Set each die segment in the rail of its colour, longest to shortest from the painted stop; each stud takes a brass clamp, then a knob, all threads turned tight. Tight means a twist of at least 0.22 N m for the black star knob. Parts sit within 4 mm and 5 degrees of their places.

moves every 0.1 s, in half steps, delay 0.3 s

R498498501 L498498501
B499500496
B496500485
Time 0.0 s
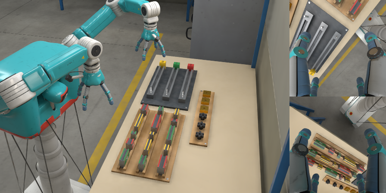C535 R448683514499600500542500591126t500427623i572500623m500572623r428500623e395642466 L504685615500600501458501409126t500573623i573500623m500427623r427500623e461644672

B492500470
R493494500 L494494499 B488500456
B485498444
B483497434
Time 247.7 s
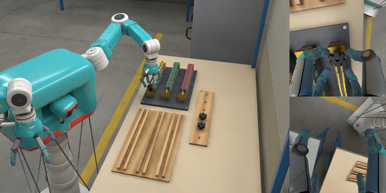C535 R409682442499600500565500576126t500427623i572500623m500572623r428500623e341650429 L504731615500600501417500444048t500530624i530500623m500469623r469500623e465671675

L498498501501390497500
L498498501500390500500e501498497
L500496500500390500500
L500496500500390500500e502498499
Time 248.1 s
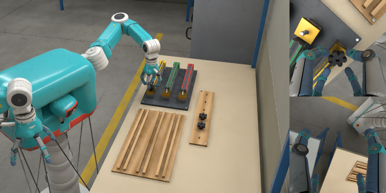C535 R409682442499600500565500576126t500427623i572500623m500572623r428500623e341650429 L504731615500600501485501401048t500530624i530500623m500469623r469500623e464670675

L500498500500390500500
L500498500499390498500e499496498
L498498501501390497500
L498498501502390499500e500498500
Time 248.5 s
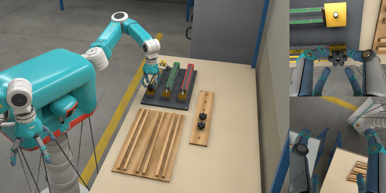C535 R409682442499600500565500576126t500427623i572500623m500572623r428500623e341650429 L504731615499600501564501423048t500530624i530500623m500469623r469500623e465669674

L498498501500392500500
L500498500500396500500
L500502500500420500500e502498499
L500506500500452500500
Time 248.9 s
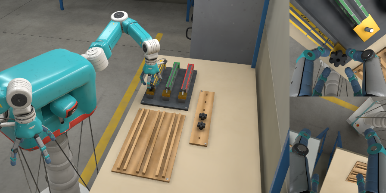C535 R409682442499600500565500576126t500427623i572500623m500572623r428500623e341650429 L504731615500600501600500496048t500530624i530500623m500469623r469500623e464668674

L498504501500478500500
L498500501
hold
L500498500500500500500
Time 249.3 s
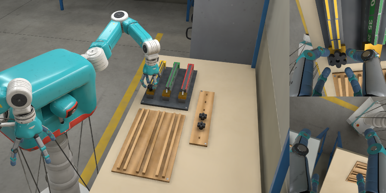C535 R409682442499600500565500576126t500427623i572500623m500572623r428500623e341650429 L505732615500600501589500545048t500530624i530500623m500469623r469500623e464668674

hold
Lt500495500i496500500m500504500r505500500
L498498501499504498500t500494500i495500500m500505500
L498498501499506498500t500494500m500505500r505500500
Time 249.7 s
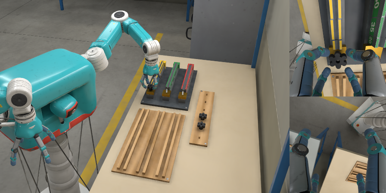C535 R409682442499600500565500576126t500427623i572500623m500572623r428500623e341650429 L505732615500600501589500546048t500530624i530500623m500469623r469500623e465668674

L498498501500508500500t500494500i495500500m500505500r506500500
L500498500500512500500t500499500i495500500m500505500r505500500
L500500500500522500500i495500500m500505500r506500500
L498500501500536500500t500500499i495500500m500501500r506500500
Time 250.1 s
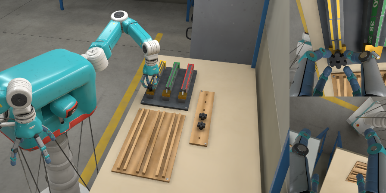C535 R409682442499600500565500576126t500427623i572500623m500572623r428500623e341650429 L504732615500600501590500543037t500525624i525500623m500474623r475500623e464668674

L498500501500566500500t500497499i499500500m500502499r501500499e499508503
L500500500500596500500t500486495i485500493m500517493r515500493
L500500500500608500500t500476488i472500483m500531482r528500482
L498500501500610500500t500470481i465500473m500540472r536500473e500504500
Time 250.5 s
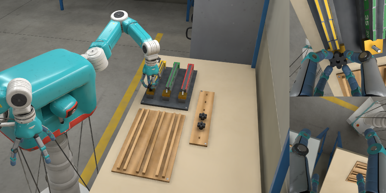C535 R409682442499600500565500576126t500427623i572500623m500572623r428500623e341650429 L504732615500600501599500513036t500525624i521500623m500475624r479500624e464669674

L498500501500610500500i466500474r535500474
L498500501500610500500t500472483m500537474e502506499
L498500501501610502500t500476485i465500473r535500473
L498500501503610501500e503506501
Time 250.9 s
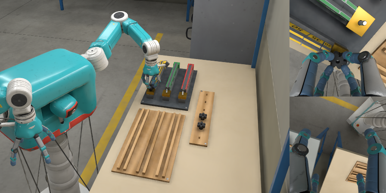C535 R409683442499600500565500576126t500427623i572500623m500572623r428500623e341650429 L505732615501600500577500436027t500519621i519500622m500478622r481500622e464669675

L498500501502610499500
L498500501500610500500
L500500500501610502500e506502498
L500500500503610501500
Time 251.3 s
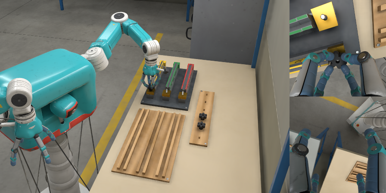C535 R409683442499600500565500576126t500427623i572500623m500572623r428500623e341650429 L504732615501600500503500400027t500519621i519500623m500478622r481500622e464670675

L498500501502610499500e501506502
L498500501502610499500
L498500501502610499500e502504499
L498500501502606499500
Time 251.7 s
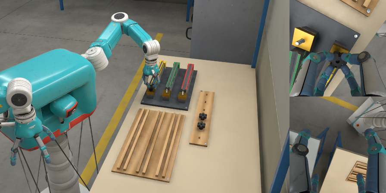C535 R409682442499600500565500576126t500427623i572500623m500572623r428500623e341650429 L505732615500600500428500430027t500519621i519500623m500478622r481500623e464671675

L498500501500594500500e502506499
L498500501500580500500
L498500501502560499500
L498500501502542499500
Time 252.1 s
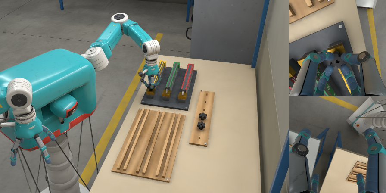C535 R409683442499600500565500576126t500427623i572500623m500572623r428500623e341650429 L505732615500600500400500501027t500519621i519500623m500478622r481500623e464672675

L498500501500524500500
hold
hold
L498498501i466500474m500536475
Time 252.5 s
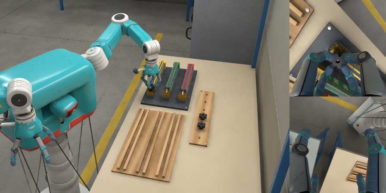C535 R409682442499600500565500576126t500427623i572500623m500572623r428500623e341650429 L505732615500600500405500532027t500519621i519500623m500478622r481500623e465672675

Lt500485491i475500483m500527484r525500483
L498496501t500502499i497500496m500505496r503500496
L498494501t500515502i515500500m500488501r485500500
L498492501t500518503i518500501m500485502r482500501
L499488498t500515502i519500502m500483502r482500502
L506480491t500506501i509500501m500492501r491500501
L517474482500498500500t500501500i502500500m500498500r497500500
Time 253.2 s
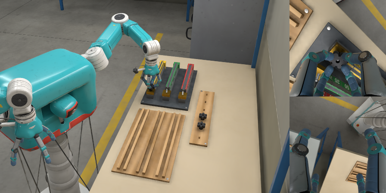C535 R409682442499600500565500576126t500427623i572500623m500572623r428500623e341650429 L504732615500600500406500533038t500526622i524500622m500475622r476500622e464672675

L531478463500484500500
L546486447500468500500
L561492432500452500500
L569496423499442498500
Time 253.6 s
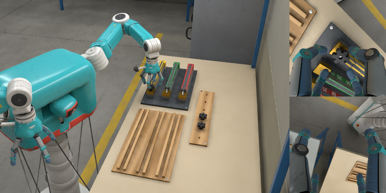C535 R409682442499600500565500576126t500427623i572500623m500572623r428500623e341650429 L507728612500600500405500531059t500536623i536500623m500463623r464500623e471670672

L570498420499438498500
L570498420499434498500
L568498421500430500500e568482416
L570498420499428498500
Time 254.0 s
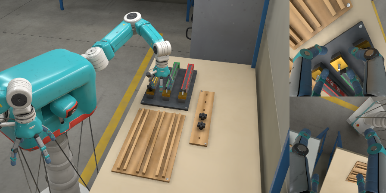C535 R409682442499600500565500576126t500427623i572500623m500572623r428500623e341650429 L521727596500600501400500494059t500536623i536500623m500464623r464500623e489665658

L570496420499428498500
L568498421499426498500
L570498420499426498500
L570498420499428498500
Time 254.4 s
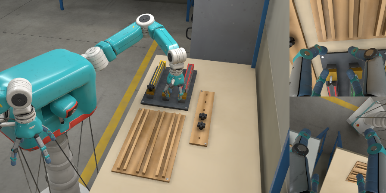C535 R409683442499600500565500576126t500427623i572500623m500572623r428500623e341650429 L537727578500600501417500444059t500536623i536500623m500464623r464500623e503662638

L568502421500428500500e529506393
L564510426499430498500
L552526443499434498500
L532544465499438498500
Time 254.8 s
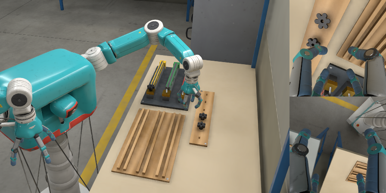C535 R409682442499600500565500576126t500427623i572500623m500572623r428500623e340650429 L552727560500600501460501408059t500536623i536500623m500464623r464500623e512663615

L516544485499444498500
L505534497499452498500
L498516501500470500500
hold
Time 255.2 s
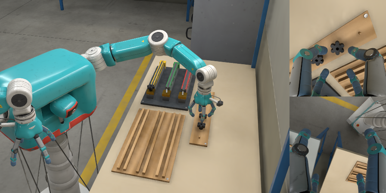C535 R409683442499600500565500576126t500427623i572500623m500572623r428500623e340650429 L562735549500600501509501400059t500536623i536500623m500464623r464500623e514668601

L499498503
hold
hold
hold
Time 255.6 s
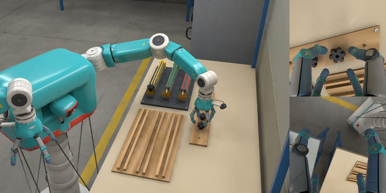C535 R409683442499600500565500576126t500427623i572500623m500572623r428500623e340650429 L563738549500600501527501404059t500536623i536500623m500464623r464500623e515669601

L498496501
L497494502
hold
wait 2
L501508502t500495500i495500500m500505500r505500500
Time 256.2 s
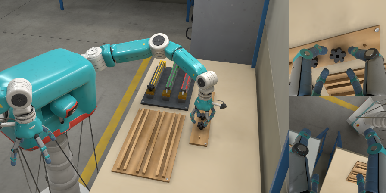C535 R409683442499600500565500576126t500427623i572500623m500572623r428500623e340650429 L562738549500600501527501404059t500536623i536500623m500464623r464500623e515669601

L501518502
L498520501t500495500i495500500m500505500r505500500
L498518501t500495500i495500500m500506500r505500500
L498514501t500495500i495500500m500506500r505500500
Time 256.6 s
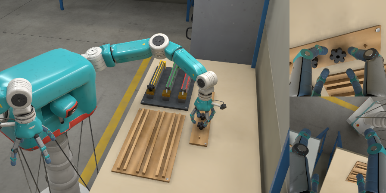C535 R409683442499600500565500576126t500427623i572500623m500572623r428500623e340650429 L563740549500600501527501404052t500533623i533500623m500467623r467500623e515670601

L498508501t500495500i495500500m500506500r505500500
Lt500495500i495500500m500506500r505500500
Lt500495500i495500500m500506500r505500500
Lt500495500i495500500m500506500r502500500
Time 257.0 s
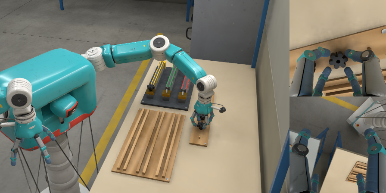C535 R409683442499600500565500576126t500427623i572500623m500572623r428500623e340650429 L563744549500600501527501404040t500527623i527500623m500473623r472500623e515672601

Lt500495500i500500499m500506500r500500499
L500498500t500500499m500506500
Lt500493497i490500496m500509496r510500496
L498498501t500483491i474500488m500524486r526500488
